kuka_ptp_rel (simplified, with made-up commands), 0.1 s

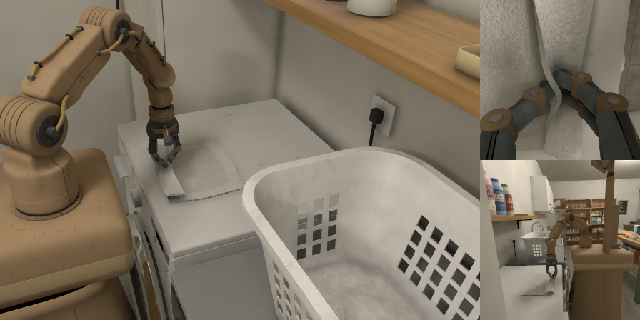R joints -41 57 85 -12 44 -147, 333 242 48, 1 0 -100, -100 6 -1, 0, tips 0 -9 123, 10 1 124, -10 6 125. Torso joints 532. Camera 101 -717 679, 35 77 -54, 92 -40 3

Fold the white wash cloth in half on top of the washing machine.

; hold
